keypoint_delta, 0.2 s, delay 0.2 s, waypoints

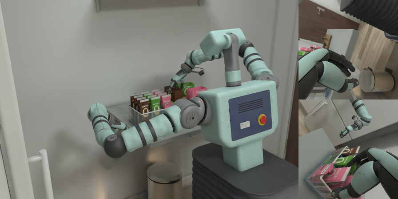R 128 507 1582, -14 96 23, -86 -1 -51, 38, tips 13 5 104, 13 74 106, 5 37 62. L -157 680 1389, -2 93 36, -96 8 -27, 13, tips 12 -27 104, 21 -53 105, 5 -52 105. Base. Camera 701, -1 33 94, 100 2 0

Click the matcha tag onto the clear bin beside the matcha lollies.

R579500540506500502498500498t500499500i499500500m500500500 L501500500495500499504499502t500500500i500500500m500500500 B500500499
